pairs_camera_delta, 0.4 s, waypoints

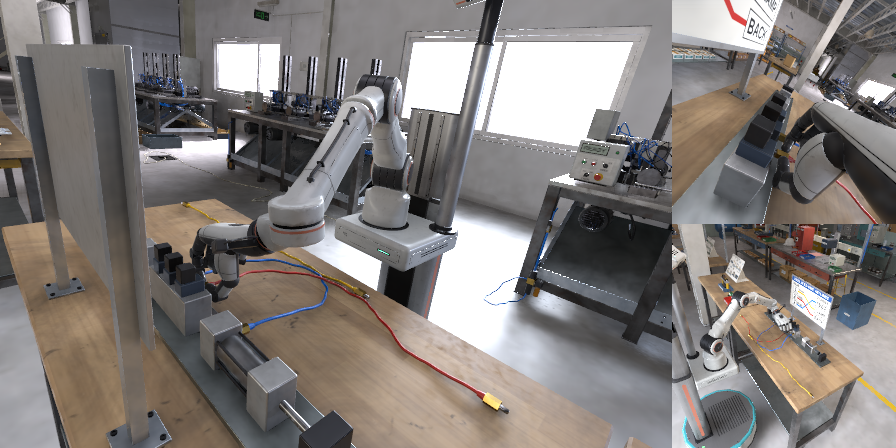R -264 131 728, -41 83 39, -63 -56 54, 0, tips 24 51 154, 26 82 157, 9 64 89, -14 61 80, -32 59 73. Base. Camera 445, 11 -93 -35

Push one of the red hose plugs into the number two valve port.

position x=-3 y=+1 z=-4 rotation rx=-0.5 ry=+0.5 rz=+0.3 thumb thumb_x=+4 thumb_y=+22 thumb_z=-11 index index_x=+4 index_y=-21 index_z=-13 middle middle_x=+0 middle_y=+0 middle_z=+1 ring ring_x=+0 ring_y=+0 ring_z=+1 little little_x=+1 little_y=+0 little_z=+0 | base forward=+0 left=+0 turn_left=+0.0
